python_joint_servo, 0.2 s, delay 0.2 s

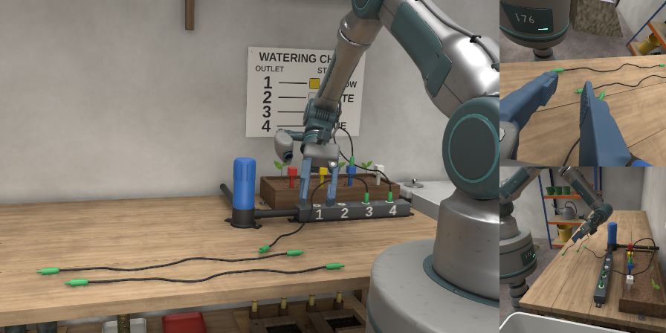R joints 1 49 90 21 84 15, 486 82 123, -63 36 -69, 45 89 4, 42. Torso joints 233. Base. Camera -401 451 405, 94 -25 -22, -25 -97 3
arm.servo_j([0.011, 0.863, 1.565, 0.358, 1.465, 0.260])
arm.gripper.move(0.042)
torso.move(0.233)
base.move(0.000, 0.000, 0.000)

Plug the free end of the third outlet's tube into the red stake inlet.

arm.servo_j([-0.011, 0.980, 1.550, 0.617, 1.532, 0.335])
